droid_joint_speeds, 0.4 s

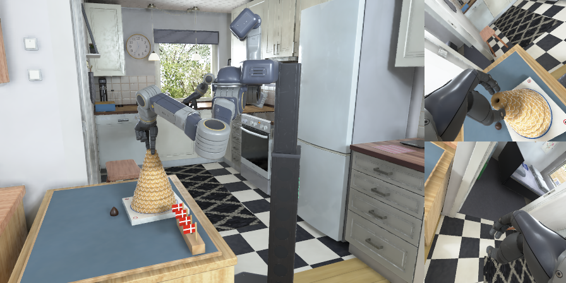R joints 86 80 -69 102 84 -75 1, 457 -385 291, 1 0 -100, 98 20 1, 23, tips 15 28 124, 24 66 125, 6 65 125, -10 40 66, -22 39 60. L joints 90 76 -75 116 102 -77 -30, 370 270 255, 0 0 -100, -58 81 0, 38, tips 15 -19 125, 24 -72 126, 6 -73 125, -10 -43 56, -22 -42 51. Torso joints 639. Base. Camera -175 1310 547, 27 -94 -22, -96 -28 -1

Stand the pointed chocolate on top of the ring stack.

[0.00, 0.00, 0.00, 0.00, 0.00, 0.00, 0.00, 0.76, 0.000, 0.000, 0.000, 0.000, 0.000, 0.000, 0.000, 0.000, 0.000, 0.000, 0.000, 0.000, 0.000, 0.000, 0.000, 0.00, 0.00, 0.00, 0.00, 0.00, 0.00, 0.00, 0.49, 0.000, 0.004, 0.000, 0.000, -0.012, 0.000, 0.000, -0.011, 0.000, 0.000, 0.007, 0.018, 0.000, 0.005, 0.016, 0.000, 0.000, 0.000, 0.000]
